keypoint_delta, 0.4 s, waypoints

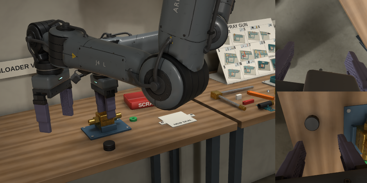R -127 446 1101, 2 100 1, -53 0 85, 58. L -220 350 829, 0 100 0, 34 0 94, 94. Base. Camera 1421, -2 33 94, 100 5 0

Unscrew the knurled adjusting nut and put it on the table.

R489415540467499484550500508 L500500500
